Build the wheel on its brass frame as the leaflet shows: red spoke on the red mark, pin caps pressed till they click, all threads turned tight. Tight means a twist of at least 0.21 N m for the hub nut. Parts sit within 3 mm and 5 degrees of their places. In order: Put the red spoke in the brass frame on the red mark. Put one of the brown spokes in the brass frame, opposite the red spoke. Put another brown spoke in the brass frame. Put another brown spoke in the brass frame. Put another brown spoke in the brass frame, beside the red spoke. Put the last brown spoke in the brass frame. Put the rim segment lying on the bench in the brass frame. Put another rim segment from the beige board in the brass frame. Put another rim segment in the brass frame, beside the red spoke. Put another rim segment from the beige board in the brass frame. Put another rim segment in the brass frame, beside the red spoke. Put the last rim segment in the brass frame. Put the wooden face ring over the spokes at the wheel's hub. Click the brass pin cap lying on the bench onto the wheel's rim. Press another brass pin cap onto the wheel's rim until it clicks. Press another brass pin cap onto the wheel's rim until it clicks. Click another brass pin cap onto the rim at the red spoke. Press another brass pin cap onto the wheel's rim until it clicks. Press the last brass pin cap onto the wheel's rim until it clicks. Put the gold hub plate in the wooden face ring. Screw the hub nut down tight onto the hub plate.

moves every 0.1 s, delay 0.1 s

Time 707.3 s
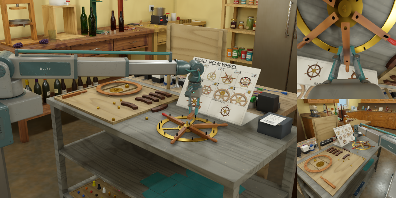C520 R557667657500600500410500543017e533609652

R500511500
R500511500
R500511500
R500511500
R500510500
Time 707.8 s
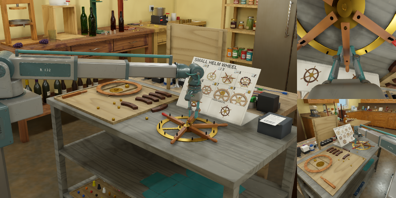C520 R557671657500600500410500543017e533612652

R500509500
R500507500
hold
R500502500
hold
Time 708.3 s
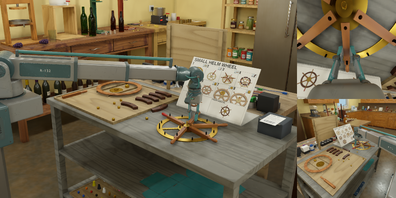C520 R557674657500600500410500543017e533615652

hold
R500501500500500500513
hold
hold
hold
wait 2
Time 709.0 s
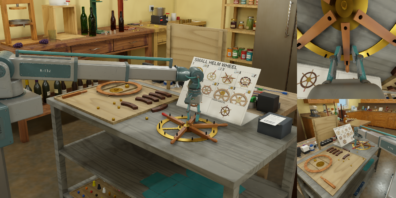C520 R557675657500600500410500543030e533615653

R500495500
R500487500
R497477501500499500500
R492469504500496500500
R480469511500491500500
R464475520500483500500
